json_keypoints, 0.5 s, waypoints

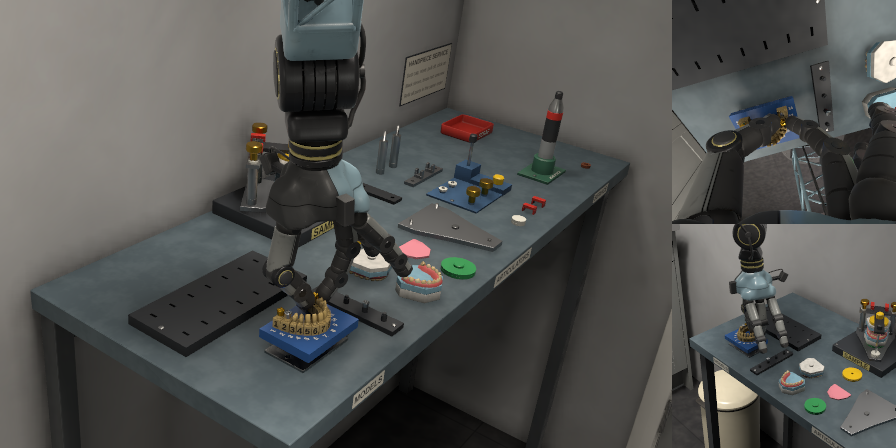R 507 304 66, 0 -10 -100, -2 -100 10, 5, tips 0 -17 176, 30 113 166, 0 12 178, -30 114 166. Camera -159 841 589, 68 -57 -45, -60 -79 9
{"arm": {"points": [507.2, 316.2, 185.9, 506.9, 316.8, 65.3, 506.5, 292.1, 67.7], "thumb": [0.0, -16.6, 176.3], "index": [30.3, 112.6, 166.0], "middle": [0.0, 11.5, 178.4], "ring": [-30.3, 114.2, 165.6]}}

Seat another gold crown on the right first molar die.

{"arm": {"points": [507.2, 316.3, 185.9, 507.1, 317.7, 65.1, 506.6, 291.3, 67.7], "thumb": [0.0, -17.6, 176.3], "index": [30.3, 113.5, 165.4], "middle": [0.0, 12.7, 178.5], "ring": [-30.3, 114.1, 165.7]}}
